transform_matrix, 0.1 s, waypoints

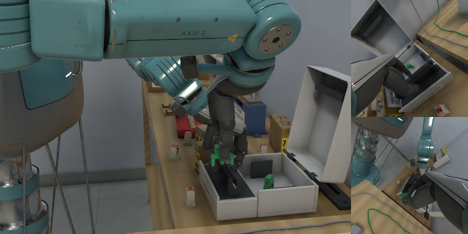R 494 -148 193, 0 0 -100, -36 93 0, 0, tips 16 36 124, 16 58 125, 7 45 63. L 481 42 75, 1 -1 -100, -94 -35 0, 14, tips 15 -26 124, 15 -64 125, 7 -44 64. Base. Camera 554 -715 422, -22 93 -30, 97 22 -2
right matrix: -0.935 -0.356 0.002 0.494 -0.356 0.935 -0.003 -0.148 -0.001 -0.003 -1.000 0.193; gripper: 0.000; thumb: 0.016 0.036 0.124; index: 0.016 0.058 0.125; middle: 0.007 0.045 0.063
left matrix: 0.352 -0.936 0.007 0.481 -0.936 -0.352 -0.012 0.042 0.014 -0.002 -1.000 0.075; gripper: 0.014; thumb: 0.015 -0.026 0.124; index: 0.015 -0.064 0.125; middle: 0.007 -0.044 0.064
base: 0.000 0.000 0.000

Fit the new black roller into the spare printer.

right matrix: -0.936 -0.351 -0.005 0.494 -0.351 0.936 0.006 -0.147 0.003 0.007 -1.000 0.192; thumb: 0.017 0.048 0.120; index: 0.018 0.046 0.120
left matrix: 0.352 -0.936 0.007 0.485 -0.936 -0.352 -0.012 0.044 0.014 -0.002 -1.000 0.101; gripper: 0.013; thumb: 0.015 -0.027 0.124; index: 0.016 -0.066 0.125; middle: 0.007 -0.043 0.069
base: 0.000 0.000 -0.001
